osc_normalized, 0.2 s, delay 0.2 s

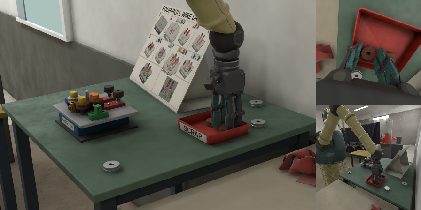R 784 -450 892, 0 0 -100, 35 94 0, 43. Base. Camera -263 -1078 1379, 73 60 -34, 62 -78 -5

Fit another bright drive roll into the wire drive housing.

[0.005, -0.006, 0.077, 0.000, 0.000, 0.000, 0.22, 0.000, 0.000, 0.000]
